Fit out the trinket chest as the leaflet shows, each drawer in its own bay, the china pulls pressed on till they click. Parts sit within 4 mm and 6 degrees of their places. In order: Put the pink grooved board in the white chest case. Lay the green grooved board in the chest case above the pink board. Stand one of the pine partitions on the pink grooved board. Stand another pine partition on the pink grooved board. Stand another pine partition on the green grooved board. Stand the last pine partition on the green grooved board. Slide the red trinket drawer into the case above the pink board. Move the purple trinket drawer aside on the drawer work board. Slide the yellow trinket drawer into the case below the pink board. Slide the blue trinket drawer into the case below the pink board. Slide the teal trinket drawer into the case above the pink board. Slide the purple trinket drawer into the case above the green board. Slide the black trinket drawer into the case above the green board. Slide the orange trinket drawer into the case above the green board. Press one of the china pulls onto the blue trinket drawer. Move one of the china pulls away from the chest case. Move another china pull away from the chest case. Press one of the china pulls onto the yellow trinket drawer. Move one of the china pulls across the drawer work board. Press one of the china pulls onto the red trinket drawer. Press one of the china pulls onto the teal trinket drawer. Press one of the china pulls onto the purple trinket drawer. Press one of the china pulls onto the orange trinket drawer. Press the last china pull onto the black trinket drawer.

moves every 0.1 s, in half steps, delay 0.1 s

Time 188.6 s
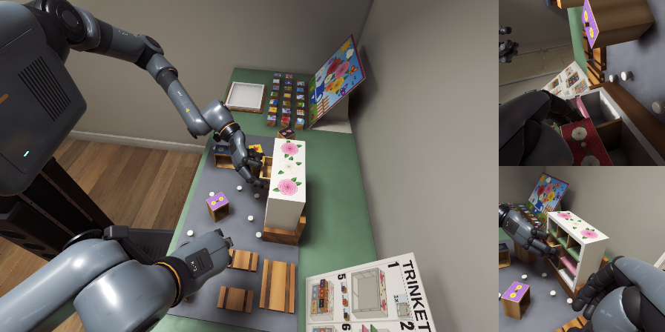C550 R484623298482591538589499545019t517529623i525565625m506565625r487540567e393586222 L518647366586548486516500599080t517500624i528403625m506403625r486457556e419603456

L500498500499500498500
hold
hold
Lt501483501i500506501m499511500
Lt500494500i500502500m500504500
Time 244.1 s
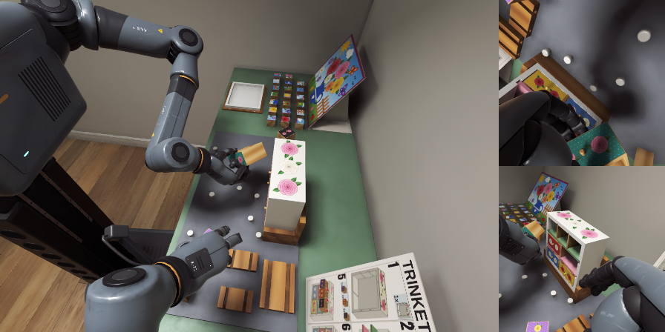C550 R484623298482591538589499545096t517489622i529603624m506606625r487540567e406545221 L498640367559520578457426552040t517482623i526426625m506426625r486458557e460584424

L486516469540540504500
L484514467541540505500e518484456
L487516468541542505500
L489518467540542504500
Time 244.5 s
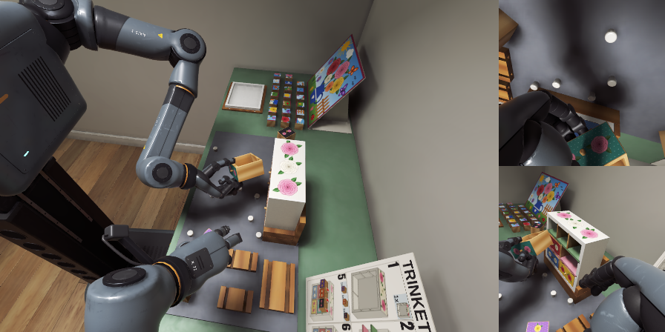C550 R484622298482591538589499545096t517489622i529603624m506606625r487540567e406545221 L496642359581501558474411537040t517482623i526426625m506426625r486458557e464582415

L490520464540542504500
L494520464540540504500
L500518465538538505500
L507516470531530504500
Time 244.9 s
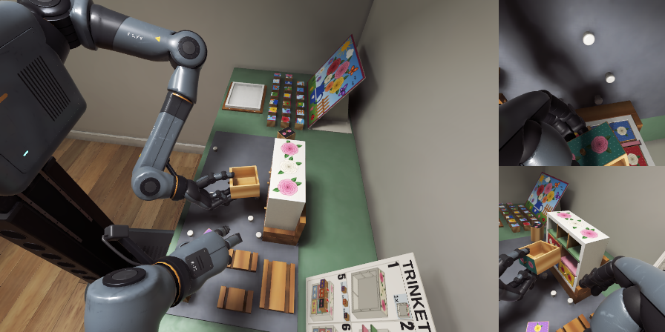C550 R484623298482591538589499545096t517489622i529603624m506606625r487540567e406545221 L494646350595489529485402514040t517482623i526426625m506426625r486458557e466579406

L516512476521522504500
L521506485511514503500
L521502492506506501500t501479496i499512497
L512500497
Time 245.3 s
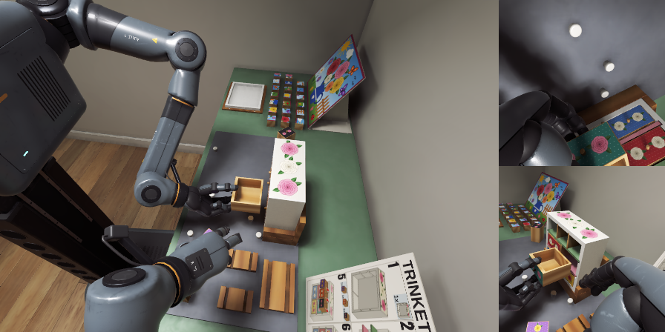C550 R484623298482591538589499545096t517489622i529603624m506606625r487540567e406545221 L498648345598488513488401502040t517482623i526426625m506426625r486458557e466577403

L504498500
hold
hold
hold
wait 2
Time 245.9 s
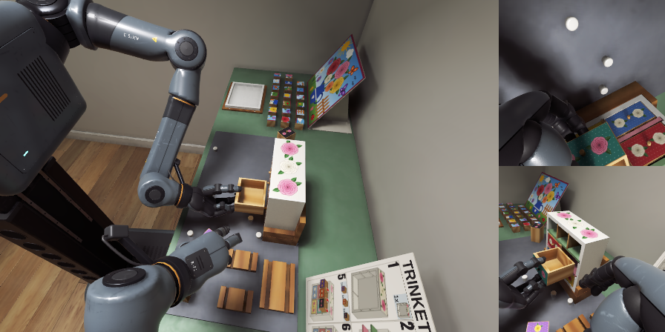C550 R484623298482591538589499545096t517489622i529603624m506606625r487540567e406545221 L499648344598488513488401501040t516482624i526427625m506426625r486458557e466577403

L500500500
hold
hold
hold
hold
Lt503479496
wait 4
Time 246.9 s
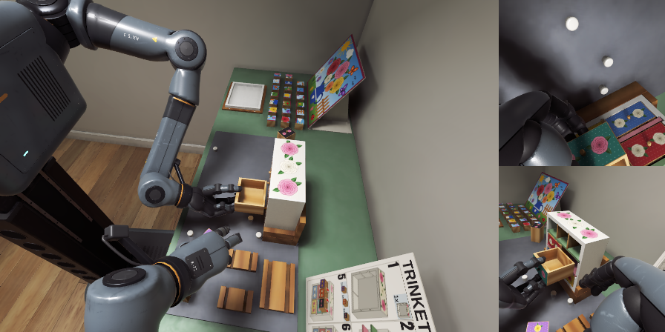C550 R484623298482591538589499545096t517489622i529603624m506606625r487540567e406545221 L499648344598488513488401501040t516482624i526427625m506426625r486458557e466577403

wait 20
L503500501499504498500
L507500500499506498500
L509500499
L509500499
